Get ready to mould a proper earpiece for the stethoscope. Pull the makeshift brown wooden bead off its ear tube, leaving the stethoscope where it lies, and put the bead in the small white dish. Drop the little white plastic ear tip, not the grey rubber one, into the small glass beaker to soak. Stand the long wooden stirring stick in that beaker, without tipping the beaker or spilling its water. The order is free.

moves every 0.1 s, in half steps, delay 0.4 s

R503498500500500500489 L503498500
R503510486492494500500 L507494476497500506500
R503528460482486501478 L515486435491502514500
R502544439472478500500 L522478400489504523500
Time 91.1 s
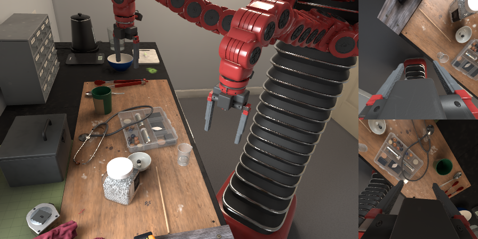C536 R457606477500600500416500555080e504542465 L537612382500600500416500555080e572543417

R499550428467474501483 L528474383486504525500
R500548435467476501500 L525476388487502524500
R500542446472478503500 L520480404487502521500
R502532453475482503500 L517484421489502520500
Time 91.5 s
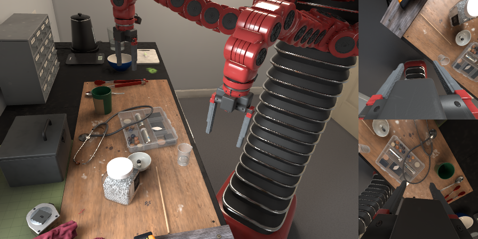C536 R457609474500600494414504550058e504542466 L538611376496600497417498555080e574543416

R500530455477484503489e491580511 L520484427487502518500e567626403
R505532451476482501500e490580507 L523488424486504523500e593628386
R507536445476478501489 L529496421484506524500e611610379
R513540434470474501500 L540506424480510522500e625594388
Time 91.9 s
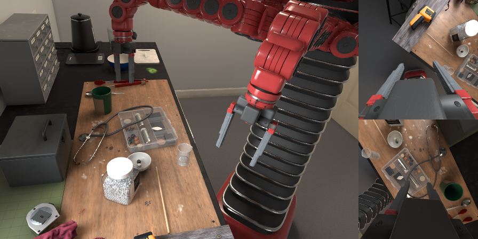C536 R456618462503597476407512536046e503542469 L542607357482598491419490557080e581542406

R512536435467476501500 L544508434474508520500e622576413
R512528449472482500500 L537508458477508514500e594554444
R506512472e490526507 L523506480e555532471
Re501536499 L509502497
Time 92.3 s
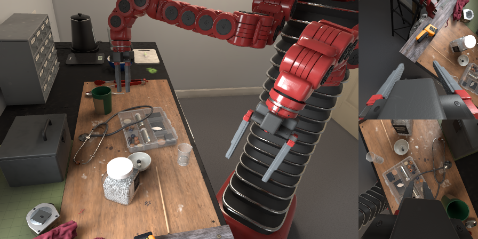C536 R456624454506593463404516523024e501552471 L545604343469593482420485559080e593559390

Re507542499 L503498500
Re504538501 Le497502500
R503498497e503536506 L501500501500500500500e497504500
R501496499e501534510 L501496501e499496501
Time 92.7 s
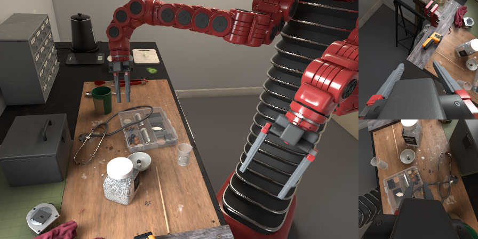C536 R458629445511587451402519511024e497555474 L550605335462588472424488563080e611569379

Re499536513
R504498501500498500497e500534517 L504498501
R510506479496494504500e506536503 L516500499491500503500
R522522448489488506500e516534485 L531510500477502506500
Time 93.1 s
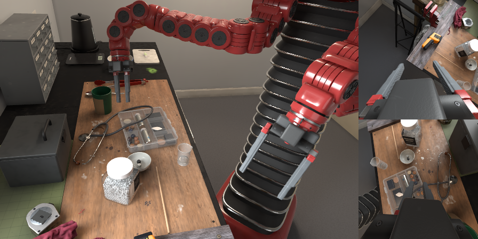C536 R457629445510587451402518512024e499562474 L550605335462588472424487564080e611570378

R530528425486486508500 L545524506470504507500
R529522427487488510500e528538475 L545530512472506505500
R527516437490492510500e530556496 L537526514479506504500e568546492
R529516446491492508500e528566514 L531520514482506504500e552544496
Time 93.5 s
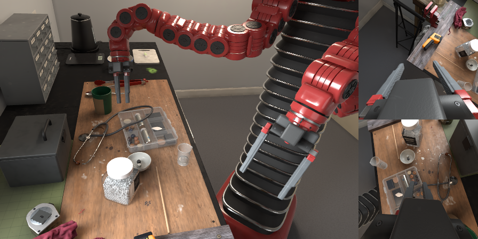C536 R458630444511586451402517509021e500568476 L551605335461587470424488564080e612570378

R536516434490490510500e528570520 L521512513486504506500e537536500
R549516415489486514500e528576526 L514506506
R561516397487484515500e524580524 L506502503499502501500
R570518392484484515500e518584519
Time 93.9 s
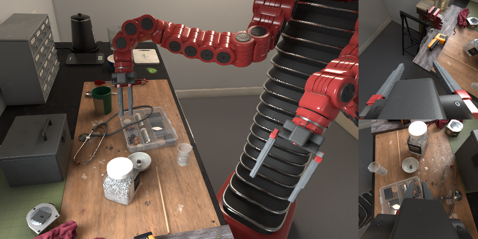C536 R462634432510583446401513502021e504575473 L557610336458580457426497567080e628578376

R557512413486488511500e511566506
R530502451
R510496485
L504496501
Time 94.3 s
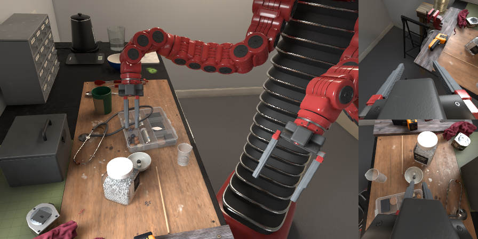C536 R471638416508581442400504492021e509588477 L560612338456576453427500568080e633582376

R499494501497500500500
hold
hold
hold
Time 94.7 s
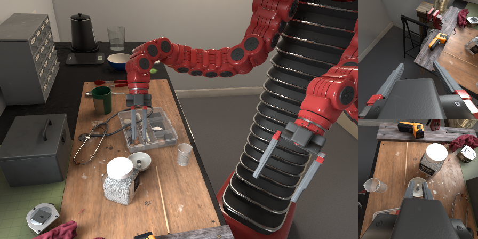C536 R477640407507578438401500488021e511596477 L560612337456577453427500569080e633582376

R503496500 L501498501
hold
R504494501
R504494501 L503498500
hold
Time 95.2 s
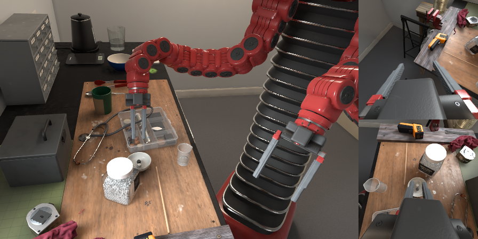C536 R476639407507578437401500488021e511596478 L560612338456577453427500569080e633582376

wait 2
R501500501 L503502503
R501512501e499516496 L503514503e497518500
R503530500e499534496 L503532500e499536501
R503550500e499552496 L503550500e499554501
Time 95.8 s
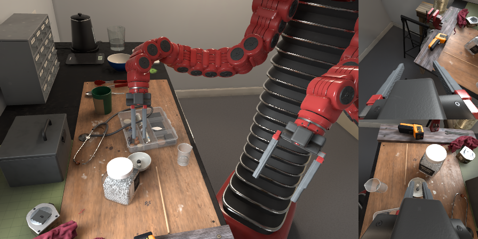C536 R476639407507578437401500488021e511596478 L560612338456577453427500569080e633582376

R503558500e501556496 L503558500e500558503
R501558501e501556496 L501556501e500558503
R503546500e499552496 L503548503e497552500
R503528500e496538496 L501528501e494538497
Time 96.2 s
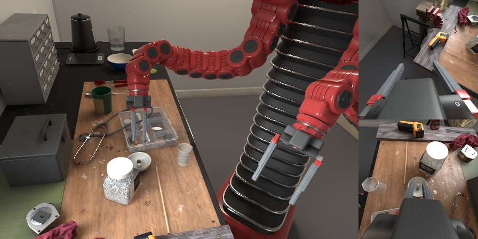C536 R476643407507578437401500488021e511599478 L560616338456577453427500569080e633585376

L503512500
hold
hold
hold
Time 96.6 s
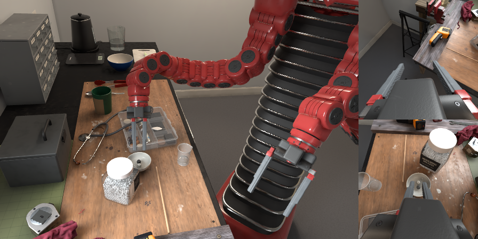C536 R476653407508578437401500488021e511609478 L560626338456577453427500569080e633595376

R501498501
hold
R501508496
R501526487
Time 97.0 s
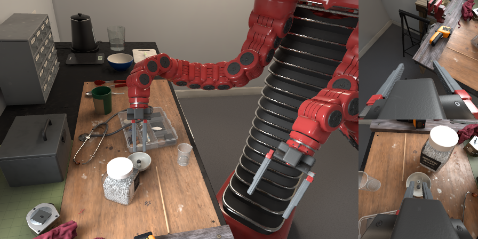C536 R476654407507578437401500488021e511611478 L560626337456577453427500569080e633597376

R503542480
R502546479
R502540482
R502532484
R504522490501500501500
R503510494
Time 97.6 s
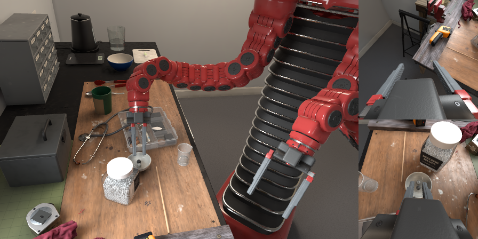C536 R476658405508578437401500488021e511613476 L560626338456577453427500569080e633597376

hold
R501498501
hold
R501498501500500500496
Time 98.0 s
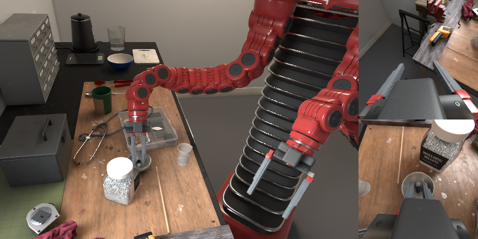C536 R476664402508578437401500488021e512616472 L560626338456577453427500569080e633597376

hold
R501496501500500500496
hold
R501496501500500500496
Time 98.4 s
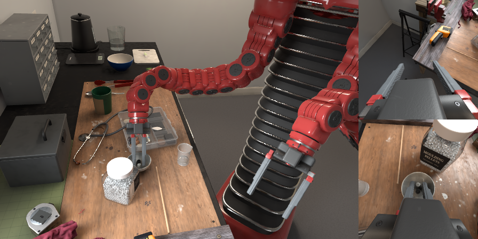C536 R476665402508578438401500488021e512617472 L560627338456577453427500569080e633597376

hold
hold
hold
hold
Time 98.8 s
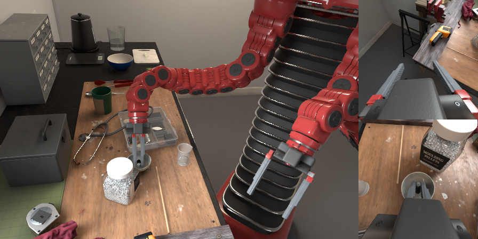C536 R476665402508578438401500488013e512617472 L560627337456577453427500569080e633597376

hold
R506468509
R514440517499498501500
R542428523499488501500
R576440526499476499500
R600452525497466497500
R610458526497464497500
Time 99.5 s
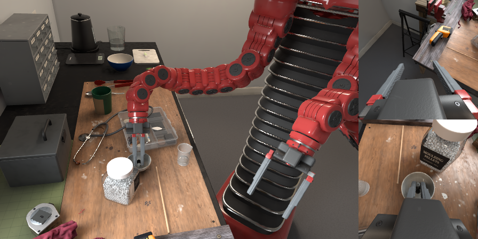C536 R476664402508578438401500488012e512616472 L560627337456577453427500569080e633597376

R613462526499462496500
R613462526499464496500e508492531 Le499502499
R613460526497462497500e507482530
R609464525499466496500e511480528
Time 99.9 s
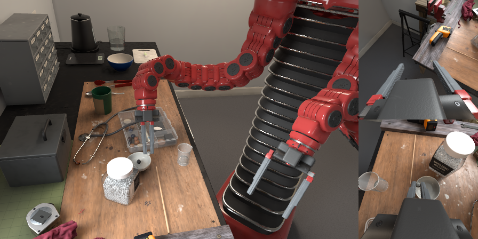C536 R487653406512578439402498478012e513613481 L560626338456577453427500569080e633597376

R576474517499476496500e506486517
Re500494503 Le497498503
R511494503
R504498501
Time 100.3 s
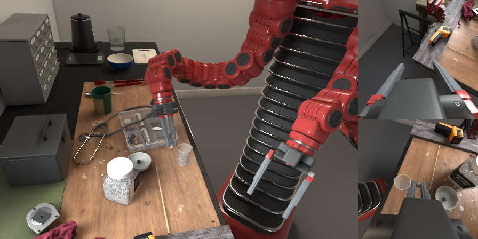C536 R504648410524577441408499460012e515612487 L560627337456577453427500569080e633597376

hold
R504500501
R503520500500498500500
R503538500
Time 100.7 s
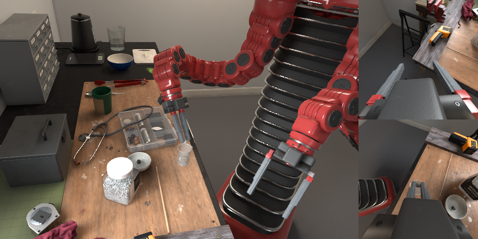C536 R515644412533576445414500449012e516610490 L560627338456577453427500569080e633597376

R503536500
R501518501501500501510
R501500501500500503507
hold
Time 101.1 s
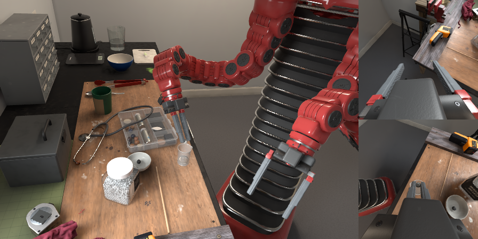C536 R516645412533576445414500448012e517610490 L560626338456577453427500569080e633597376

hold
hold
hold
R475486500500512500500
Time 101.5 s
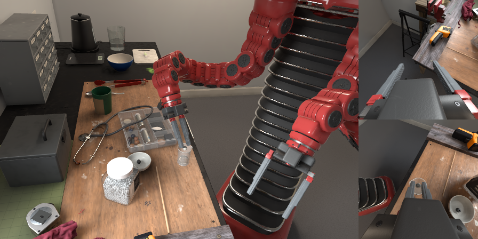C536 R516650412534576445415500448018e518613489 L560627337456577453427500569080e633597376

R446478497500522500504
R414482495500536500500
R401498494500542500507e486502494 Le499502499
R393512494499546501500e490508493 Le499502499
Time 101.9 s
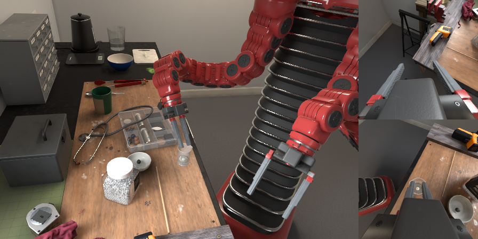C536 R516650412533577445415499448019e518613489 L560627337456577453427500569080e633597376

R388516492499546501500
R385516492499548501500
R387516494499548501505e489510477
R388516492497548503500
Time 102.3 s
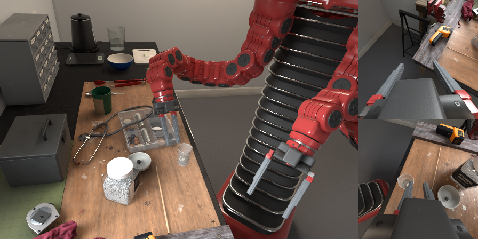C536 R503647412524577440407500463026e516611489 L560626338456577453427500569080e633597376

R388514492497548503500
R388514492499548504500
R387516494500548503505
R385514492500548503500
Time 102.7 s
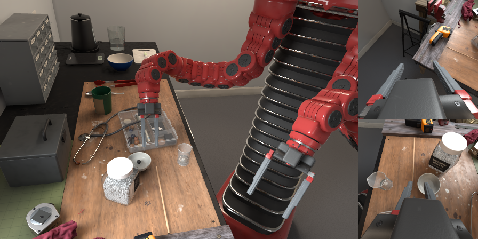C536 R483651410507576435400501490031e514612486 L560626337456577453427500569080e633597376

R387514494500550503500
R385512492500550503500
R387516494500550503505
R385512492499550504500
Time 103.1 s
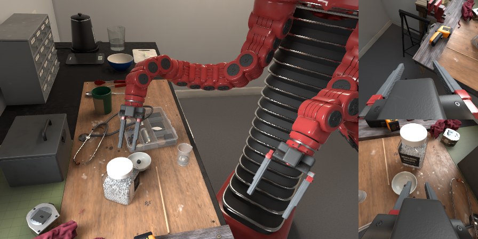C536 R463653409489575435402501518036e511613480 L560626338456577453427500569080e633597376

R395516494501548504500
R431510498503534503500
hold
R494498503
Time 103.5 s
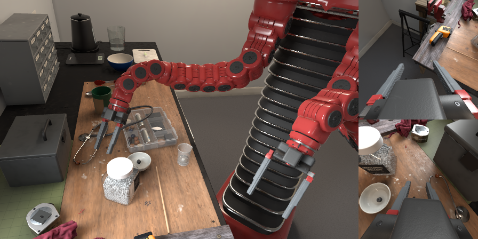C536 R442656407471575440411502545041e508609467 L560626338456577453427500569080e633597376

hold
hold
R504498499501500501500
hold
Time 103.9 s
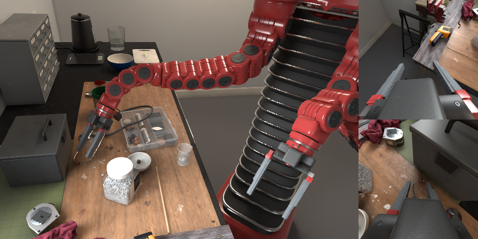C536 R428659406459575447422502563041e504602455 L560627337456577453427500569080e633597376

R501510496
R497532491500500503500
R494548486
R493542487
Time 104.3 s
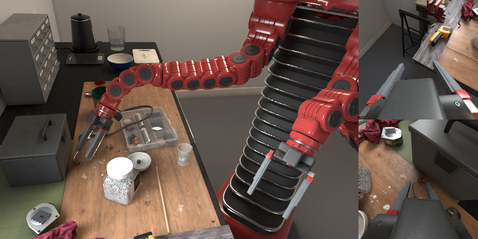C536 R427659406458575448423501563041e505603455 L560627337456577453427500569080e633597376

R494524489
hold
hold
hold
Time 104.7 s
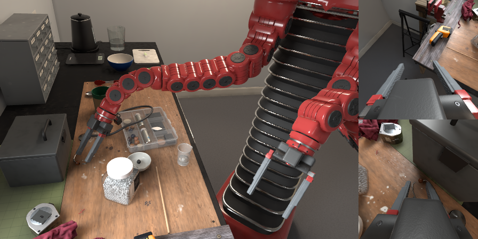C536 R427663405458575448422500563041e504605453 L560626338456577453427500569080e633597376

hold
R500498500500500500483
hold
hold
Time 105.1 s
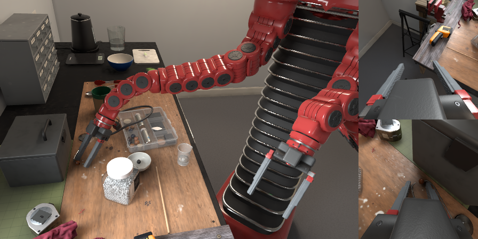C536 R426667404457574448422499563041e502605452 L560626338456577453427500569080e633597376

hold
R503498503
hold
hold
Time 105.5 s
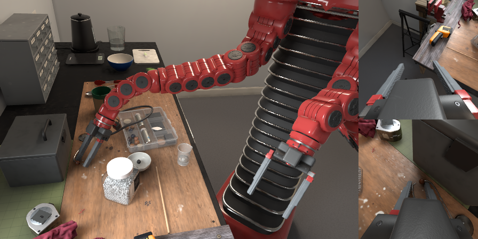C536 R426667403458574448422500563027e502605452 L560626338456577453427500569080e633597376

R503498503500500500508
hold
hold
hold
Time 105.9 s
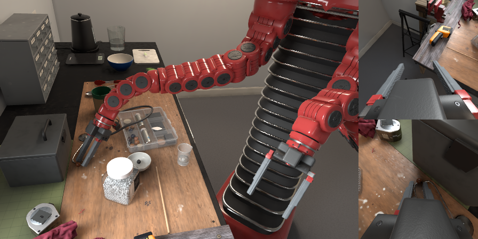C536 R426667403458574448422499563024e502605452 L560627337456577453427500569080e633597376

R506494500
R510470504500502500500e513486496
R513448507500506500500
R511446506500518503500
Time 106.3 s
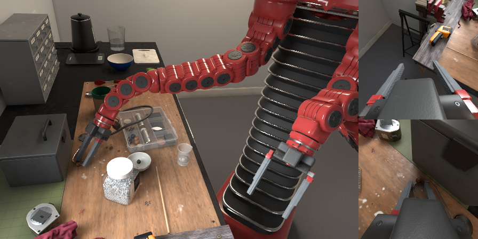C536 R426667404458574448422500563032e502605453 L560626338456577453427500569080e633597376

R508466503499530504497
R504484499497540506500
R501492499497544506500
R503496500499544504500
